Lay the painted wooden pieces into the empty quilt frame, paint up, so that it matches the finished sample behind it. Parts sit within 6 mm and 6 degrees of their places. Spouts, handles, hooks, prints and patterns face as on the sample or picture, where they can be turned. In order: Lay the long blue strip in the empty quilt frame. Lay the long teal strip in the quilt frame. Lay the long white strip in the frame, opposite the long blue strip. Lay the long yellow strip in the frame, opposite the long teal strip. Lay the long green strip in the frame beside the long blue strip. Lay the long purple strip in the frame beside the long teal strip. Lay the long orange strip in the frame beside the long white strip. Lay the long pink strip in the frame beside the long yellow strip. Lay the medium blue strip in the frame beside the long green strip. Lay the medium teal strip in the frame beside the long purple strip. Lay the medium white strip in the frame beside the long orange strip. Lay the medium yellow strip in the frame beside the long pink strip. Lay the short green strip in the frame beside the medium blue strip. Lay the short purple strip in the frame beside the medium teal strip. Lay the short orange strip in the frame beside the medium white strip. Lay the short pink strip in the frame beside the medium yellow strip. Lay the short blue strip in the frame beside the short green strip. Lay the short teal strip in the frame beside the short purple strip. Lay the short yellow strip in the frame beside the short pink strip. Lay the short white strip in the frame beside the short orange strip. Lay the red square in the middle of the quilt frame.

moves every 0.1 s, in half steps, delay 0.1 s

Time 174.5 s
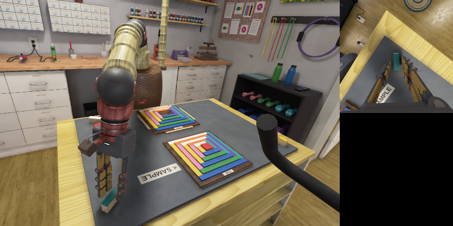C526 R474598332495599488407500536035e464507444

hold
hold
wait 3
R500496511
R500494514
R501494517
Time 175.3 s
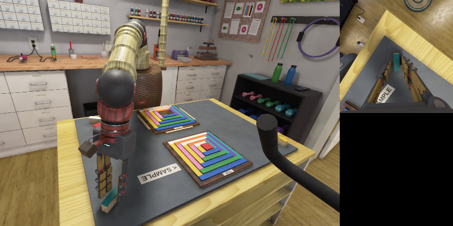C526 R474598332495599488407500536035e464507444

R502492513
hold
hold
R500494506500500500478
hold
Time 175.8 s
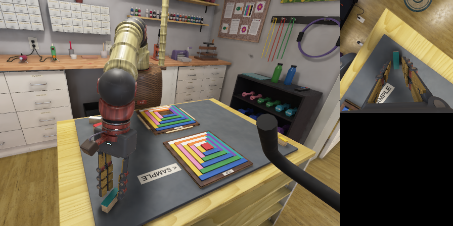C526 R475598333495599488407500536035e464504444

hold
hold
R500496508
hold
hold
